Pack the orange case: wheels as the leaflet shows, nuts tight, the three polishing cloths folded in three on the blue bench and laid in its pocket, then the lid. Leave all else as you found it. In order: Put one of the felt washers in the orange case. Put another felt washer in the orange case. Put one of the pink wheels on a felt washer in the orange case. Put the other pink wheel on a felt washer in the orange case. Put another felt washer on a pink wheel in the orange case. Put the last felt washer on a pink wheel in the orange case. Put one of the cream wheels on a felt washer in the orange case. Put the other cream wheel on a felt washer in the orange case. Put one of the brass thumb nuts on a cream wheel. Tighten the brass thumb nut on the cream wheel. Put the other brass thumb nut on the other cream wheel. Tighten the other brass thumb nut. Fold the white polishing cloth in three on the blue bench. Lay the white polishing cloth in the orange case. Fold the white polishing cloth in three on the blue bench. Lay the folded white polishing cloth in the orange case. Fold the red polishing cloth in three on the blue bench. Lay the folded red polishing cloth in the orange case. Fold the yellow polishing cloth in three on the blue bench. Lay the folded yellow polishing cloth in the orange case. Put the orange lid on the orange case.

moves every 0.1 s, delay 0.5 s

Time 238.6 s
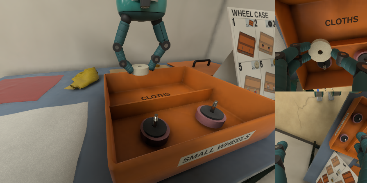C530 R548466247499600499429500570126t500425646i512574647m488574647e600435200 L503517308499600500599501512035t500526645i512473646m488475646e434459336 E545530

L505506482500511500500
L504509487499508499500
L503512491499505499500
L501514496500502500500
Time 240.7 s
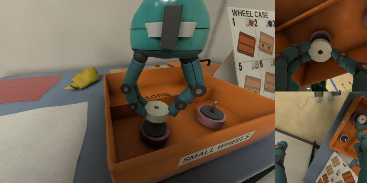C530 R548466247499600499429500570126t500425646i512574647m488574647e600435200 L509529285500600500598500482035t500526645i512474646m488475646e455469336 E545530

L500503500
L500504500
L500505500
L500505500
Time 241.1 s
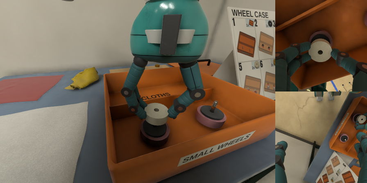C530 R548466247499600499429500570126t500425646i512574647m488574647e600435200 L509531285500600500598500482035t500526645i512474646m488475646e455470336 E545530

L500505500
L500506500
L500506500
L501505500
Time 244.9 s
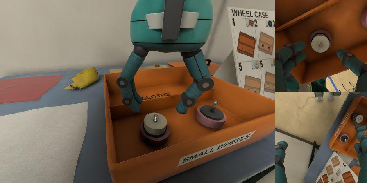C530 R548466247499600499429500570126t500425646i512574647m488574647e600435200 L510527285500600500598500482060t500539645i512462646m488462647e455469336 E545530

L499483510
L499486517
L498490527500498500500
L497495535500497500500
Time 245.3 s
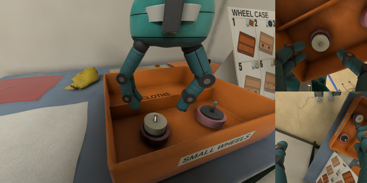C530 R548466247499600499429500570126t500425646i512574647m488574647e600435200 L509524286500600500598500482060t500539645i512462646m488462647e454466336 E545530

L497498541500497500500
L498499543500497500500
L498499543500497500500
L497499542500497501500
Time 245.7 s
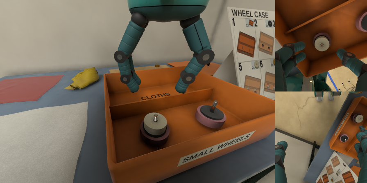C530 R548466247499600499429500570126t500425646i512574647m488574647e600435200 L509518290500600500598500482060t500539645i512462646m488462647e451463337 E545530

L497499543501497500500
L497500543501497500500e489495498
L497499543500497500500
L498499543500497500500
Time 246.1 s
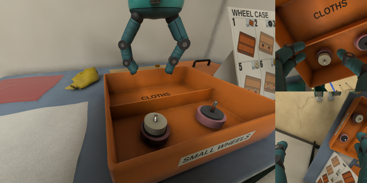C530 R548466247499600499429500570126t500425646i512574647m488574647e600435200 L508517307500600500599500487060t500539645i512462646m488462647e439461336 E545530

L498500542500497500500
L497500542501497500500
L497502541501497500500
L498507539500497500500
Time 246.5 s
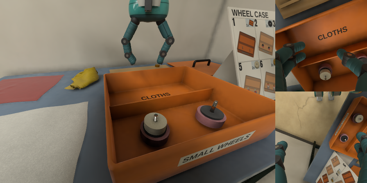C530 R548466247499600499429500570126t500425646i512574647m488574647e600435200 L507517326500600500600500491060t500539645i512462646m488462647e433460336 E545530

L498515536500496500500
L498521532501496500500
L498522527501496500500
L499520524501496500500
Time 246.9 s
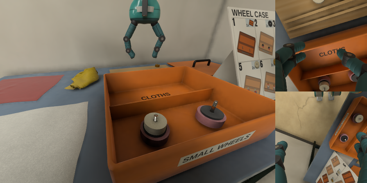C530 R548466247499600499429500570126t500425646i512574647m488574647e600435200 L506516348500600500600500497060t500539645i512462646m488462647e432461335 E545530

L499518519500497500500
L499515515500498500500
L499511512
L499508508501499500500
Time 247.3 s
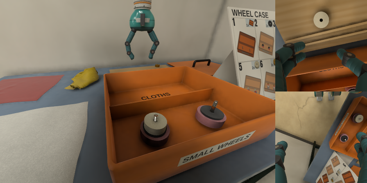C530 R548466247499600499429500570126t500425646i512574647m488574647e600435200 L505523363500600500600500502060t500539645i512462646m488462647e435465336 E545530

L500504504
hold
hold
hold
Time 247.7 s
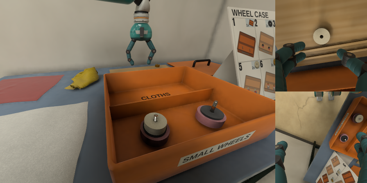C530 R548466247499600499429500570126t500425646i512574647m488574647e600435200 L504531371500600500600500506060t500539645i512462646m488462647e439468337 E545530

L500504500
L500509500
L501514500499499500500
L501516501
L501517501
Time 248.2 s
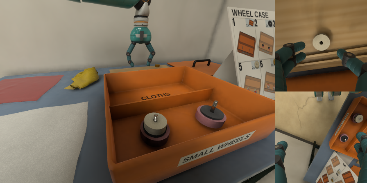C530 R548466247499600499429500570126t500425646i512574647m488574647e600435200 L504532373500600500600500507060t500539645i512462646m488462647e439469337 E545530

L500516501
L500514500
L500511500
hold
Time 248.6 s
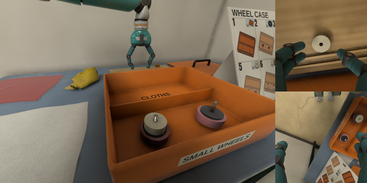C530 R548466247499600499429500570126t500425646i512574647m488574647e600435200 L504536373500600500600500508060t500539645i512462646m488462647e439471337 E545530

hold
L500500500
hold
Lt500496500i500504500m500504500
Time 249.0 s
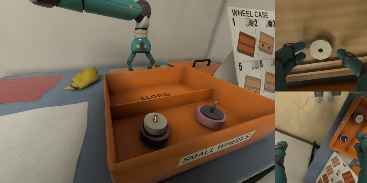C530 R548466247499600499429500570126t500425646i512574647m488574647e600435200 L504543373500600499600500508060t500539645i512462646m488462647e440474337 E545530

Lt500488500i500512500m500512500
Lt500488500m500512500
Lt500488500i500512500m500512500
Lt500498500i500501500m500501500
Lt500495499i500504499m500503499
Lt500490497i500507498m500506498
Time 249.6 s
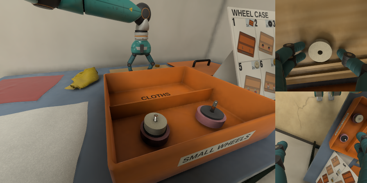C530 R548466247499600499429500570126t500425646i512574647m488574647e600435200 L505544373500600500600500508056t500537645i512464646m488464647e440475336 E545530

Lt500487496i500510497m500509497
hold
Lt500488497i500511498m500510498
hold
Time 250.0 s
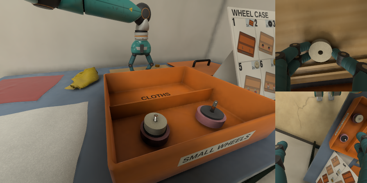C530 R548466247499600499429500570126t500425646i512574647m488574647e600435200 L505544373500600500600500508038t500528646i512472647m488473647e440475336 E545530

Lt500488496
hold
hold
L500496500
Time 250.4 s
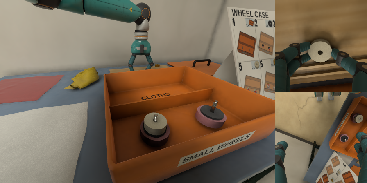C530 R548466247499600499429500570126t500425646i512574647m488574647e600435200 L505544373500600500600500508035t500526645i512473646m488475646e440475336 E545530

L500491500
L500485500
L500481499
L500476496500501499500
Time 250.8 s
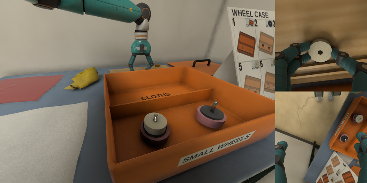C530 R548466247499600499429500570126t500425646i512574647m488574647e600435200 L505544373500600500600500508035t500526645i512473647m488475646e440475336 E545530

L498474492500502500500
L496474486500504500500
L494475480500507500500
L493476476500508500500
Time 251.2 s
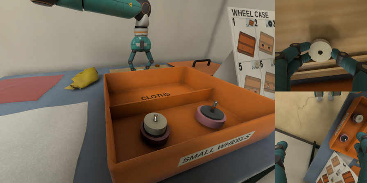C530 R548466247499600499429500570126t500425646i512574647m488574647e600435200 L504538373500600500600500508035t500526645i512473647m488475646e440472337 E545530

L493478474500508500500
L494481473500507500500
L495485472500506500500
L497490469500505500500
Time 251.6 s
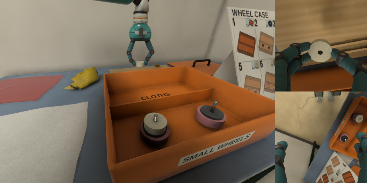C530 R548466247499600499429500570126t500425646i512574647m488574647e600435200 L503528368500600500600500503035t500526645i512473647m488475646e436468336 E545530

L498496467499504500500
L498498466499503500500e494494498
L499499465500503500500e495493498
L499499467500503500500
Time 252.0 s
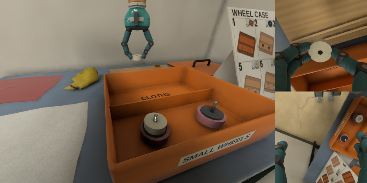C530 R548466247499600499429500570126t500425646i512574647m488574647e600435200 L500519357501600501600500492035t500526645i512473647m488475646e429462335 E545530

L499500469
L499500474499502500500
L499500479
L500499485500501500500
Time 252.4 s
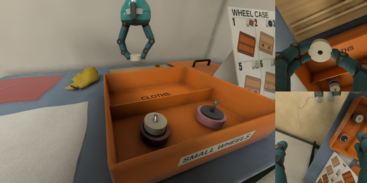C530 R548466247499600499429500570126t500425646i512574647m488574647e600435200 L499517342501600500599499486035t500526645i512473647m488475646e425459334 E545530

L500500490500501500500
L500500495
L500500498
hold
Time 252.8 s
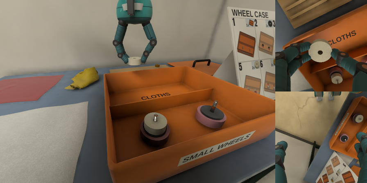C530 R548466247499600499429500570126t500425646i512574647m488574647e600435200 L499517328501600500598499482035t500526645i512473647m488475646e424458333 E545530

hold
B501500500
B508497500
B521491500
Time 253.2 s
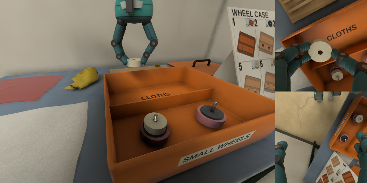C530 R548466247499600499429500570126t500425646i512574647m488574647e600435200 L499517325501600500598500481035t500526645i512473647m488475646e424458333 E545530

B535485500
Lt500488497i500511497 B545480500
B550478500
B550479500
B544482501
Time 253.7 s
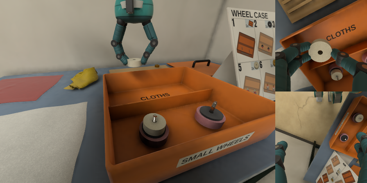C530 R549465247500600500429500570126t500425646i512574647m488574647e601435201 L500517325501600500598499481035t500526645i512473647m488475646e425458334 E545530

B534486501
B521491500
hold
hold
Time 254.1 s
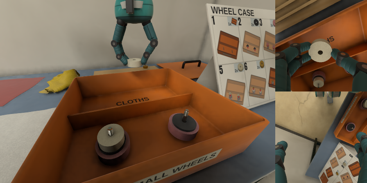C530 R556463246499600499429500571126t500425646i512574647m488574647e606433199 L506515324500600500598500481035t500526645i512474646m488475646e431456333 E545530

hold
hold
hold
hold
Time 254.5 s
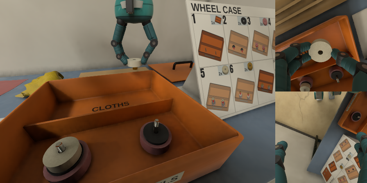C530 R548466246499600499429500571126t500425646i512574647m488574647e598435199 L499517325500600500598500481035t500526645i512474646m488475646e423458333 E545530

hold
hold
hold
hold
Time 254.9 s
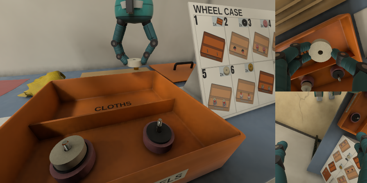C530 R546466244499600499430500572126t500425646i512574647m488574647e596435197 L498517323500600500598500480035t500526645i512474646m488475646e423458333 E545530

L501500496
L502500492
L504499487
L505500482
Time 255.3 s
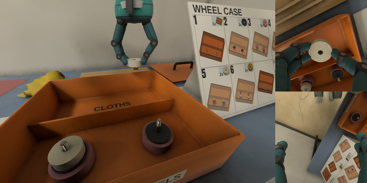C530 R545465244499600499430500572126t500425646i512574647m488574647e596435196 L497517323501600500598499480035t500526645i512474646m488475646e423458333 E545530

L506500477
L507500474
L508500471
L509500470
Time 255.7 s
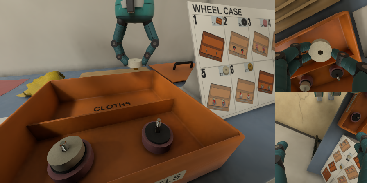C530 R545465244499600499430500572126t500425646i512574647m488574647e596435196 L498517320501600500598499480035t500526645i512474646m488475646e424458333 E545530

L509500470
L508500471
L508501471
L508502470
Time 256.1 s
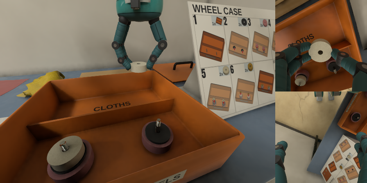C530 R545465244499600499430500572126t500425646i512574647m488574647e596435196 L500517308500600500598500480035t500526645i512474646m488475646e430460335 E545530

L508505470
L508507472
L507510476e524505498
L505514482
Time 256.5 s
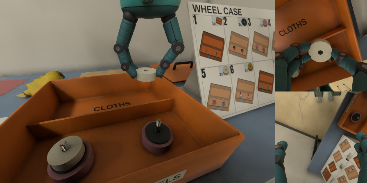C530 R545465244499600499430500572126t500425646i512574647m488574647e596435196 L503517297500600500598500480035t500526645i512474646m488475646e438461335 E545530

L503516489
L501517496
L500514499
L500510500
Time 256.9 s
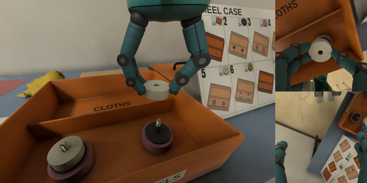C530 R545465244499600499430500572126t500425646i512574647m488574647e595435196 L507520283500600500598500479035t500526645i512474646m488475646e453465335 E545530

L500505500
hold
hold
hold
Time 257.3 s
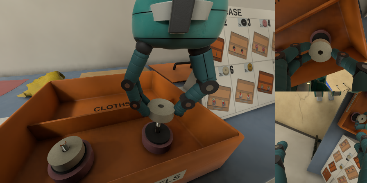C530 R545466244499600499430500572126t500425646i512574647m488574647e595435196 L507527280500600500598500480035t500526645i512474646m488475646e456468335 E545530

hold
L500501500
L499502500
L499503500
L500504500
L501504500
L500503500
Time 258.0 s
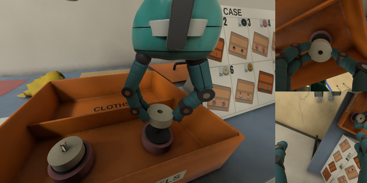C530 R545466244499600499430500572126t500425646i512574647m488574647e595435196 L508529280500600500598500479035t500526645i512474646m488475646e456470334 E545530

L500503500
L500503500
L500503500
L500503500
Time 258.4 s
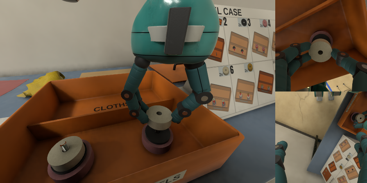C530 R545466244499600499430500572126t500425646i512574647m488574647e595435196 L507530280500600500598500479035t500526645i512474646m488475646e456471334 E545530

L500505500
L500506500
L500506500
L500505500
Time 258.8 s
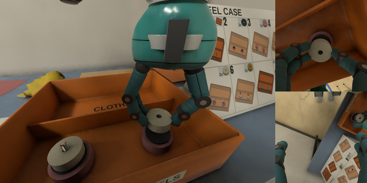C530 R545466244499600499430500572126t500425646i512574647m488574647e595435196 L507531280500600500598500479035t500526645i512474646m488475646e456472334 E545530

L500505500
L500505500
L500506500
L500506501
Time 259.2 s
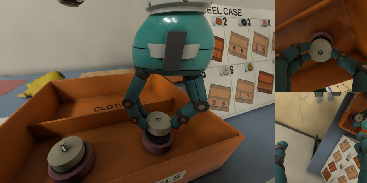C530 R545466244499600499430500572126t500425646i512574647m488574647e595435196 L507534280500600500598500479035t500526645i512474646m488475646e456473334 E545530

L500505500
L500500500
hold
hold
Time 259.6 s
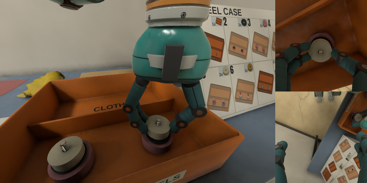C530 R545466244499600499430500572126t500425646i512574647m488574647e595435196 L507536280500600500598500479035t500526645i512474646m488475646e456475334 E545530

hold
hold
hold
Lt500489497m500507499
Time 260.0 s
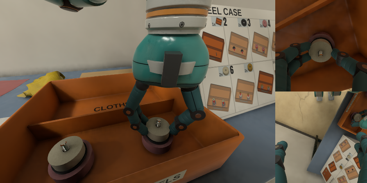C530 R545466244499600499430500572126t500425646i512574647m488574647e596435196 L507537280500600500598500479035t500527645i512474646m488475646e456476334 E545530

Lt500495499i500505499m500503500
Lt500501500i500499500m500499500
Lt500502500i500498500m500498500
Lt500503500i500497500m500497500
Lt500504500i500496500m500496500
Lt500509500i500491500m500490500
Lt500509500m500490500
Li500493500
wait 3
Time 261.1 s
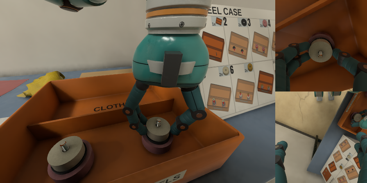C530 R545466244499600499430500572126t500425646i512574647m488574647e595435196 L507537280500600500598500479041t500530645i512471646m488472647e456476334 E545530

hold
L500497500
L500493500
L500486500
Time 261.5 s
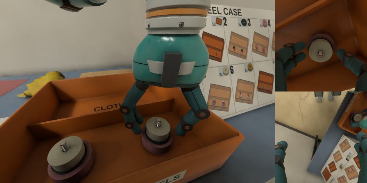C530 R545466244499600499430500572126t500425646i512574647m488574647e595435196 L507537280500600500598500479059t500539645i512462646m488462647e456476334 E545530

L500480500
L499477501
L499477502
L498478507
L497481513
L496483516
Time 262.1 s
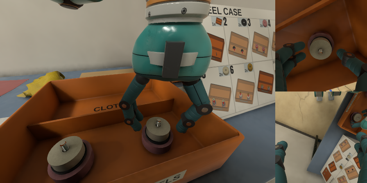C530 R545466244499600499430500572126t500425646i512574647m488574647e595435196 L507533280500600500598500479059t500539645i512462646m488462647e456472334 E545530

L495485517
L496487514
L498491510
L499495505
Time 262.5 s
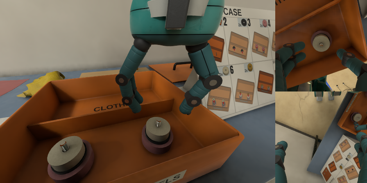C530 R545466244499600499430500572126t500425646i512574647m488574647e595435196 L507523282500600500598500479059t500539645i512462646m488462647e453466335 E545530

hold
hold
hold
Lt500503501i500497501m500497501
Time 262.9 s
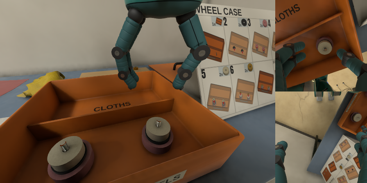C530 R545466244499600499430500572126t500425646i512574647m488574647e595435196 L505517288500600500598500480059t500539645i512462646m488462647e447463335 E545530

Lt500513503i500487503m500487503
Lt500522503i500477502m500474502
Lt500531499i500474500m500473500
Lt500522498i500475497m500476497
hold
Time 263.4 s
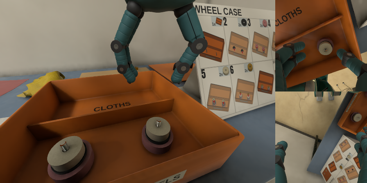C530 R545466244499600499430500572126t500425646i512574647m488574647e595435196 L505516290500600500598500480059t500539646i512462646m488462647e446462335 E545530

Lt500506498
Lt500504499
Li500499500
L500500501t500499500i500502500m500502500
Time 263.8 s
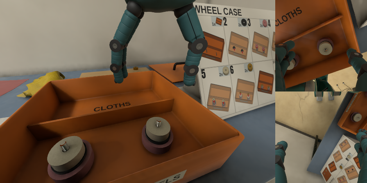C530 R545466244499600499430500572126t500425646i512574647m488574647e595435196 L505516290500600500598500479110t500565648i512438649m488437649e446462335 E545530

L499500503t500488500i500511500m500510500
L498500507i500513500m500512500
L497500512t500490500i500512500m500511500
L496500516t500493500i500512500m500511500
